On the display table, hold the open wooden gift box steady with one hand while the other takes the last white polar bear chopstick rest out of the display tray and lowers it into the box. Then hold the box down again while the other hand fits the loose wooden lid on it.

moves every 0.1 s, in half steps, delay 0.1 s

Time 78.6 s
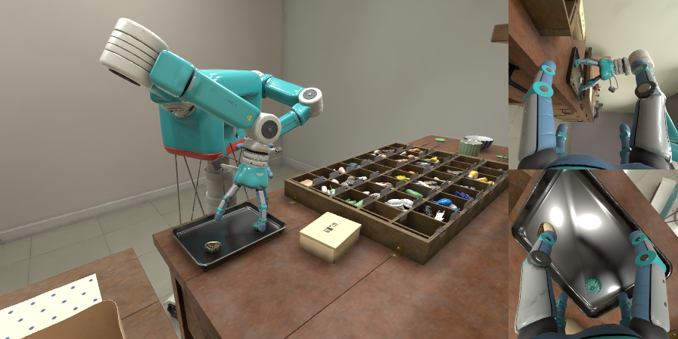C521 R496585392477596482576529558126t500429623i571500624m500570624r429500623e450496381 L501573453499503400571429497126t500573623i572500624m500427623r427500623e562537530

R516496512
R505496505500500500500
Rm500502499
hold
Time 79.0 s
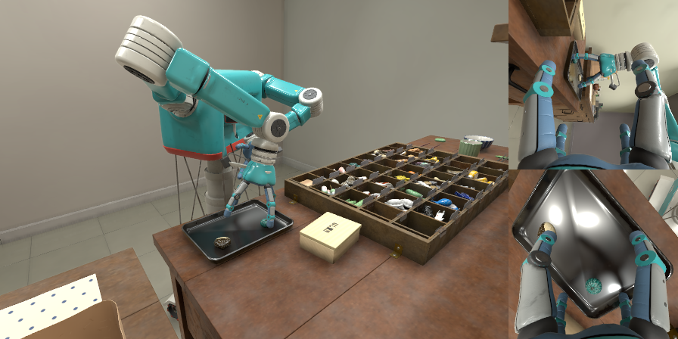C521 R500585394477596482576529558126t500429623i571500624m500571623r429500623e455495382 L501573453499503400571429497126t500573623i572500624m500427623r427500623e562537530

R498496501t500498500i502500500m500504499r498500500
R493486496
R488470493t500499500m500503499
R487448491m500499500
R490428492
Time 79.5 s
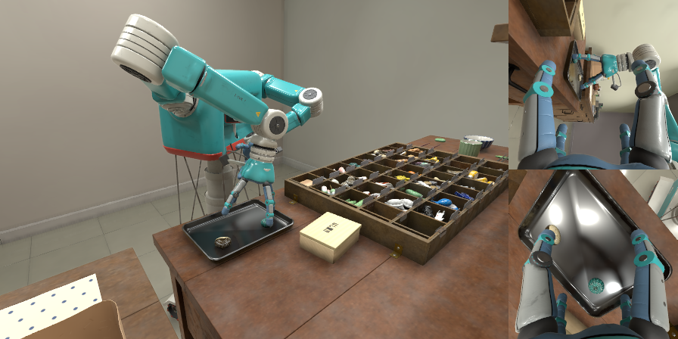C521 R499582394477596482576529558126t500427623i573500623m500575622r427500623e453494382 L501573453499503400571429497126t500573623i572500624m500427623r427500623e562537530

R490418494
R490418494
R492432494
R495450495
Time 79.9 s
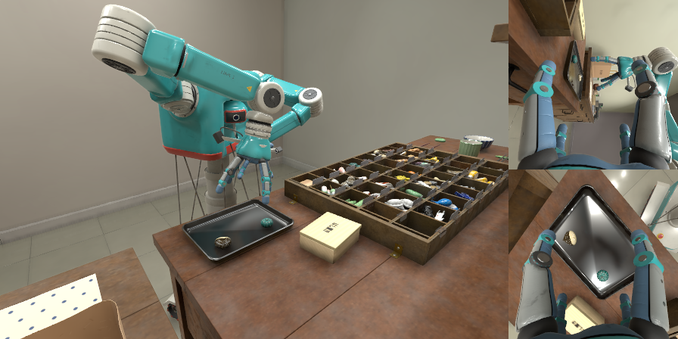C521 R496566392477596482576529558126t500428623i573500623m500573623r427500623e444490383 L501573453499503400571429497126t500573623i572500624m500427623r427500623e562537530

R498472499
R498490501
hold
R498498501
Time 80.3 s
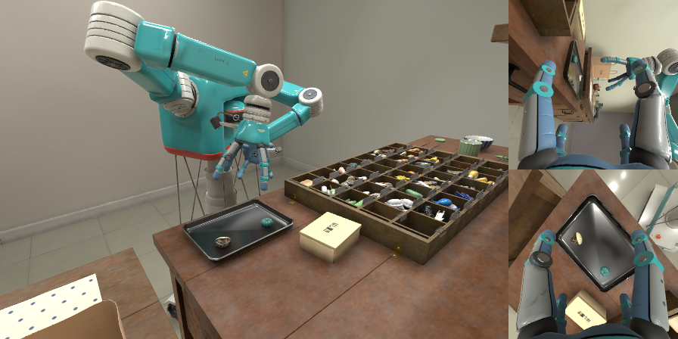C521 R496560391477596482576529558126t500428623i573500623m500573623r427500623e441488384 L501573453499503400571429497126t500573623i572500624m500427623r427500623e562537530

hold
hold
hold
hold
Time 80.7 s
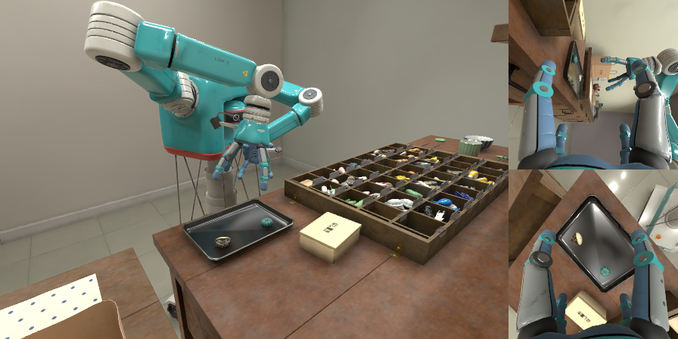C521 R496560391477596482576529558126t500428623i573500623m500573623r427500623e441488384 L501573453499503400571429497126t500573623i572500624m500427623r427500623e562537530

hold
hold
hold
hold
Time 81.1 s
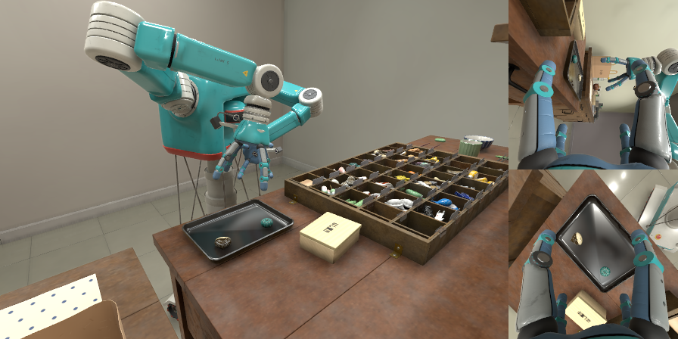C521 R496560391477596482576529558126t500428623i573500623m500573623r427500623e441488384 L501573453499503400571429497126t500573623i572500624m500427623r427500623e562537530

done
